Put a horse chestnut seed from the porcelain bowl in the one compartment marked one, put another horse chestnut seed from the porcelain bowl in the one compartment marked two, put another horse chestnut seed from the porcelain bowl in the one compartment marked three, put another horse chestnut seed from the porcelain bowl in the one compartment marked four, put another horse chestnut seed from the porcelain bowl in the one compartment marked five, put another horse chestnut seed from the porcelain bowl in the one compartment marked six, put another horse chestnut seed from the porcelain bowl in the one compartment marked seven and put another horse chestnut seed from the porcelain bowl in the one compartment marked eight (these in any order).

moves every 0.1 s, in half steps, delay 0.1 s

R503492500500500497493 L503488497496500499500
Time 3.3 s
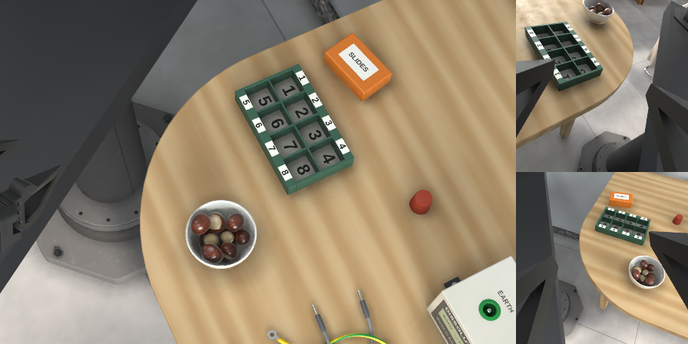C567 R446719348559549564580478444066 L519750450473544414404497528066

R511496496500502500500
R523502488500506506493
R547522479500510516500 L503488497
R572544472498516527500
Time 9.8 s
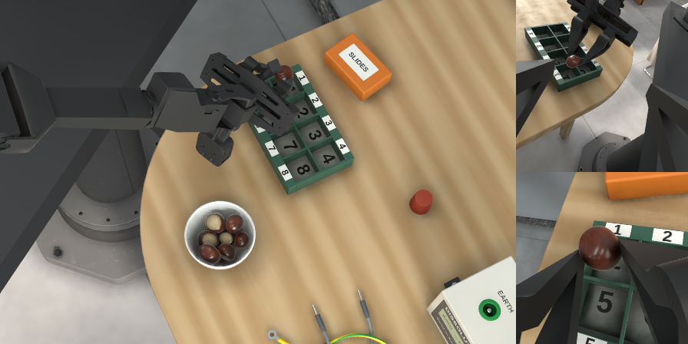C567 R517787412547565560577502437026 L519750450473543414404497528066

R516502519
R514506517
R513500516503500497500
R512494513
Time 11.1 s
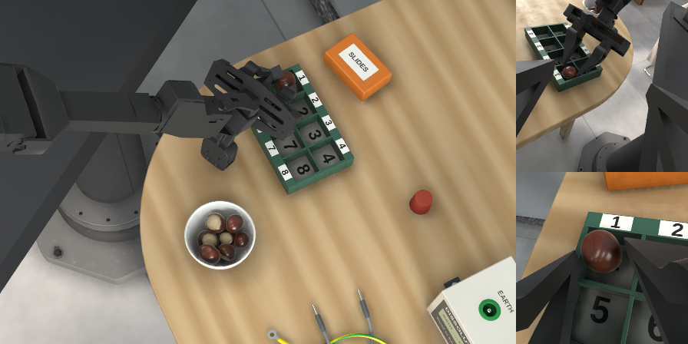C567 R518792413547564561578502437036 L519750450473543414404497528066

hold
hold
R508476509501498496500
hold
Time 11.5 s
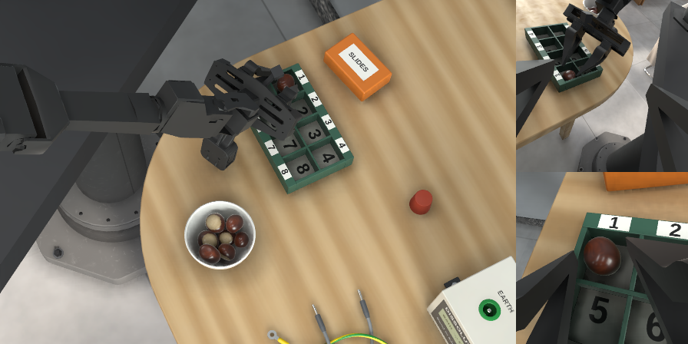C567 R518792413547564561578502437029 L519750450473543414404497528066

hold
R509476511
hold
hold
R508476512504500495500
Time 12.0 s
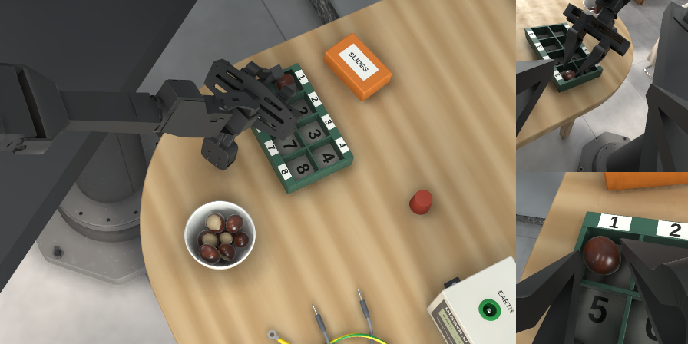C567 R519792413547564561578502438029 L519750450473543414404497528066

hold
hold
R511448512504498493500
R512420513503498490500
R508392497495496493500
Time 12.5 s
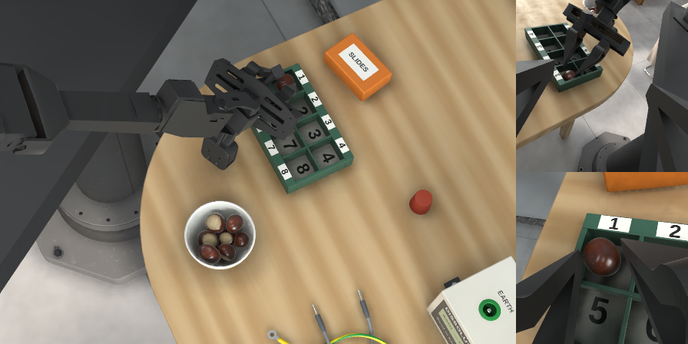C567 R518792413546565561578503438029 L519750450473543414404497528066

R502370473487494497500
R486384436475490505500
R473416396465488510500
R467444366461488514500
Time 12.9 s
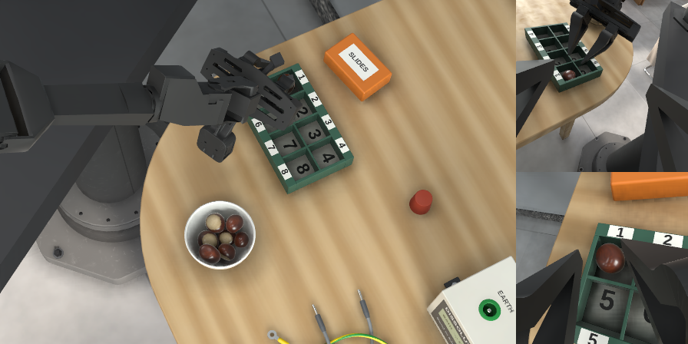C567 R515782410540572557580503440029 L519750450473543414404497528066

R460458353461488514523
R457462353463488516500
R456458357463490516500
R456458360463490516500
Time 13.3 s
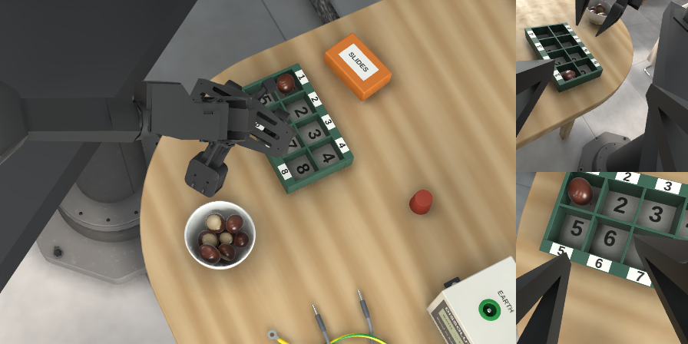C567 R508780388527587542584500446052 L519750450473543414404497528066

R455460362463488516500
R458466361463488516500
R460474366464488514500
R466482376468490512500
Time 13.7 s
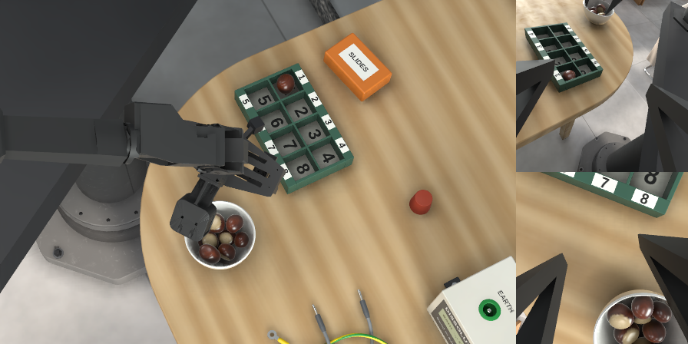C567 R500779367513596525588500452052 L519750450473543414404497528066

R472488394472492511500
R481488421479494506500
R489484446485494503500
R496480468
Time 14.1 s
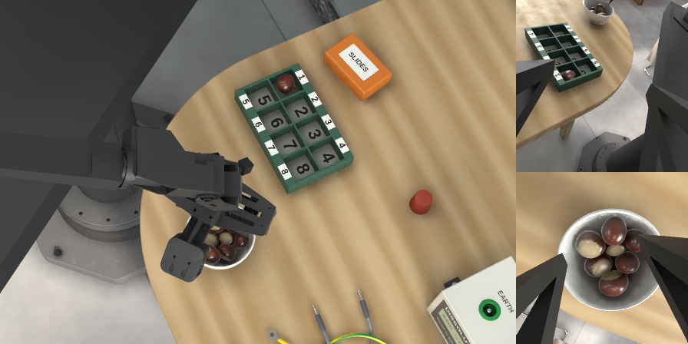C567 R495781351504599511590501456052 L519750450473543414404497528066

hold
hold
hold
R510484506505512485493
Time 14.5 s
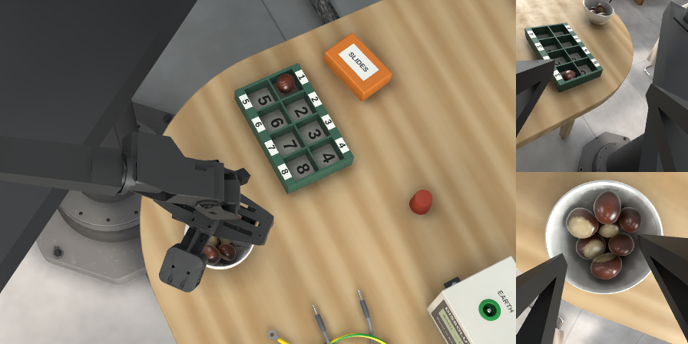C567 R495781349502600508590501457052 L519750450473543414404497528066

R517490514510526477500
R523496522514538468493
R525500526516542463500
R522512527514538468493
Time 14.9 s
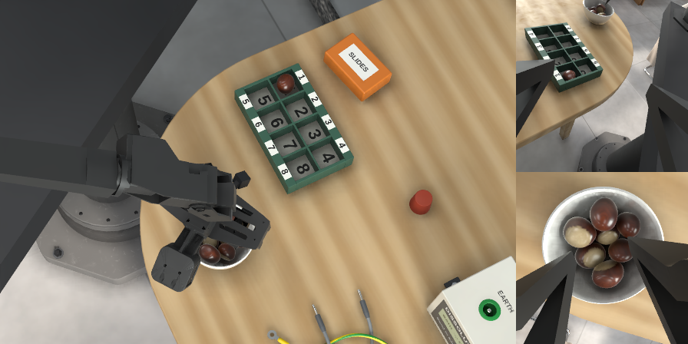C567 R496784350512599511583496445038 L519750450473543414404497528066

R518524526512532474500
R516528521
R514528515
R511526512
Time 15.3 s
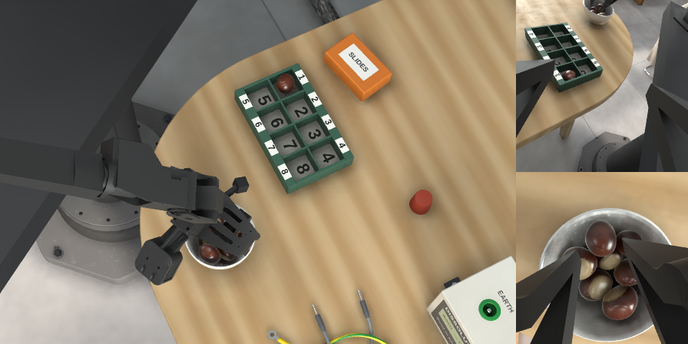C567 R498789353526596514572490432031 L519750450473543414404497528066

R508518509501500496500
R503508508500500497497
R502502507500498497493
hold
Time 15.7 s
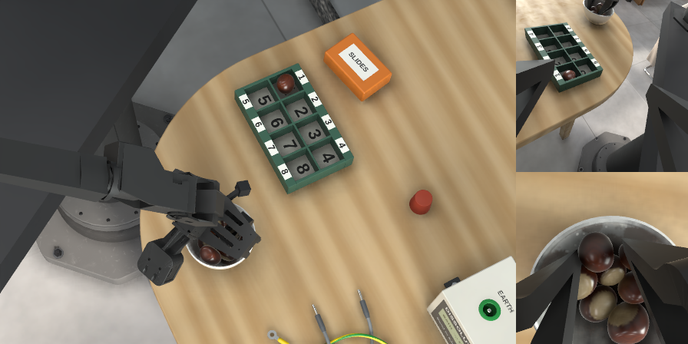C567 R499793354527595514572489431024 L519750450473543414404497528066

R502496507501498498493
hold
hold
hold
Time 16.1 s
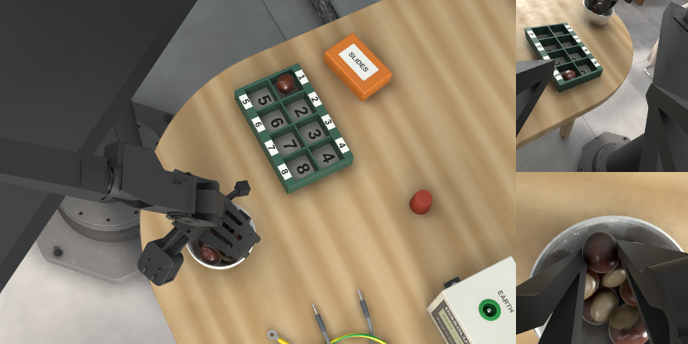C567 R499793354527595514572489431022 L519750450473543414404497528066

R510470503500500494493
R516444503502500491504
R516410506508496488500
R520382514516490485500
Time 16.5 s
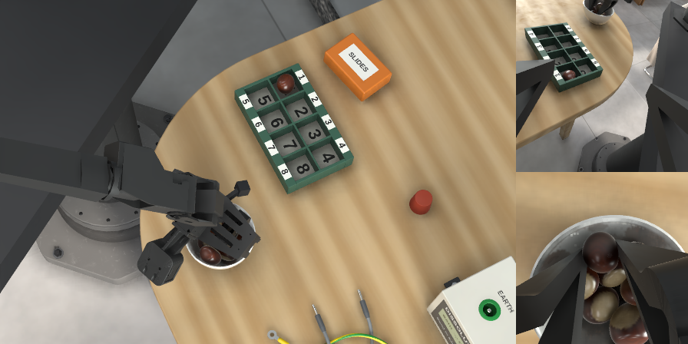C567 R498792354526595514572490431022 L519750450473543414404497528066

R535394546521486484500
R547428580526484488500
R563456614526482488500
R570478636525480490500
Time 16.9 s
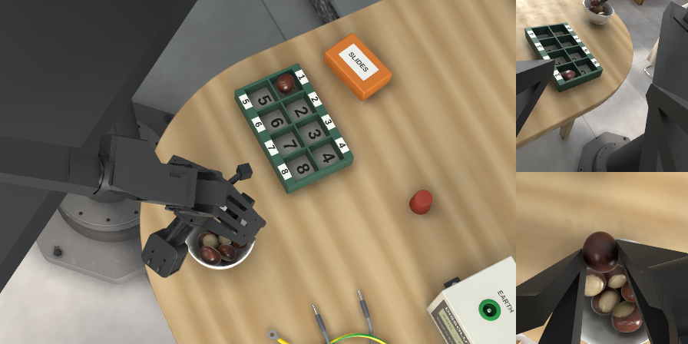C567 R502781360529592526576494436022 L519750450473543414404497528066

R571490645525480490500
R571492645525480490500
R568494639525482490500
R566494635523482488500
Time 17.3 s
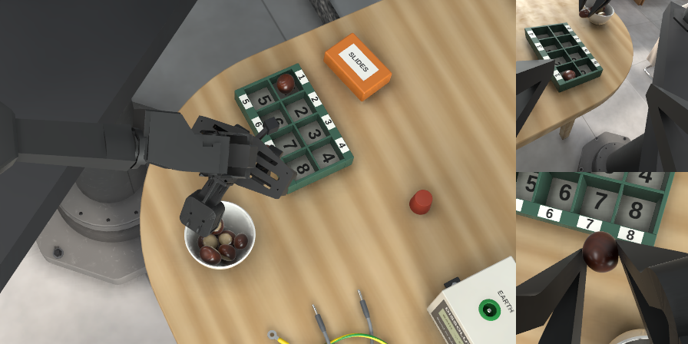C567 R512782381528587540582499443022 L519750450473543414404497528066

R558496623520484488500
R550498608519486490500
R538494585516490490500
R530490560512492492500
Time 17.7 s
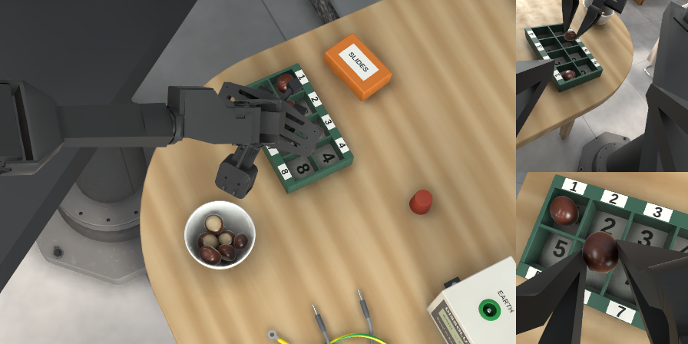C567 R520785399527582551587502450022 L519750450473543414404497528066

R521482537
R516478521
hold
hold
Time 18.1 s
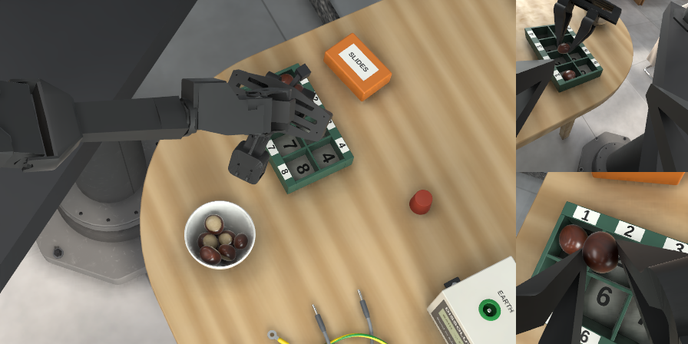C567 R522786404527580554588503452022 L519750450473543414404497528066

R517486504502502494500
R524498500
R524510497501504493500
R522514495501504496500
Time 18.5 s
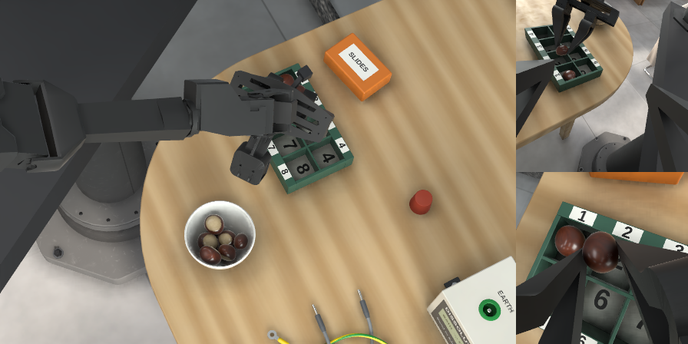C567 R523789404527580553588503452022 L519750450473543414404497528066

R521508494
R517500496501502496500
hold
R518480497
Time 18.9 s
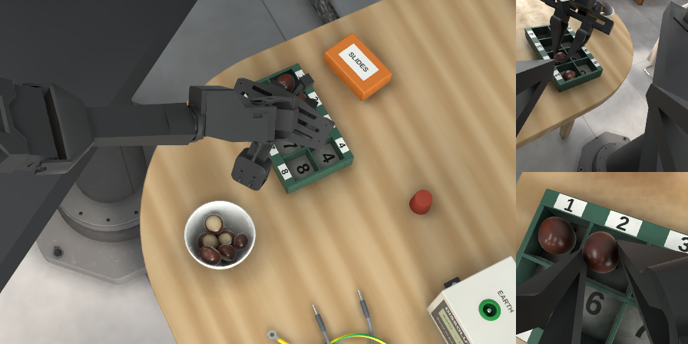C567 R523793403527581553587503451022 L519750450473543414404497528066

hold
hold
hold
R515476497501500493510
R515476497501500493503
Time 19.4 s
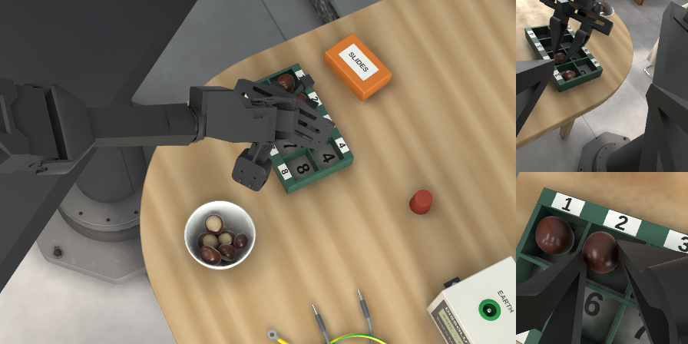C567 R523794403527581553587503451031 L519750450473543414404497528066

hold
hold
hold
hold
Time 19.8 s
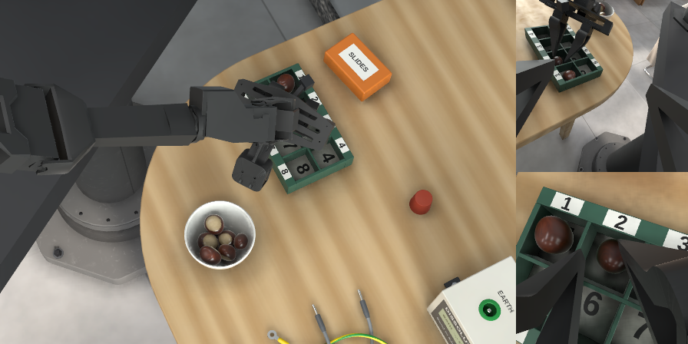C567 R523794403527581552587503451025 L519750450473543414404497528066

R518444500502502491500
R518412500503500490500
R510380485501490490500
R500358466496478489500
R478372431492468494500
